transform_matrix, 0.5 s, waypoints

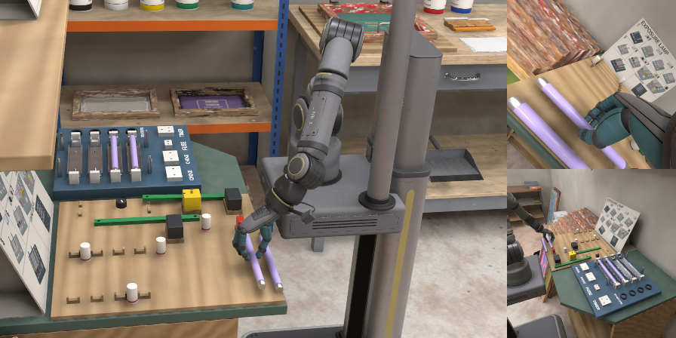R 274 342 38, 0 0 -100, 100 3 0, 11, tips 13 27 104, 17 51 105, 3 52 105. Base. Camera 558 1709 969, -18 -87 -46, -98 17 5
matrix: -0.029 1.000 0.003 0.274 1.000 0.029 0.002 0.342 0.002 0.003 -1.000 0.038; gripper: 0.011; thumb: 0.013 0.027 0.104; index: 0.017 0.051 0.105; middle: 0.003 0.052 0.105
base: 0.000 0.000 0.000

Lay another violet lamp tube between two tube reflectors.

matrix: -0.028 1.000 0.003 0.378 1.000 0.028 0.001 0.305 0.001 0.003 -1.000 0.093; gripper: 0.000; thumb: 0.014 0.039 0.100; index: 0.017 0.043 0.103; middle: 0.003 0.047 0.103
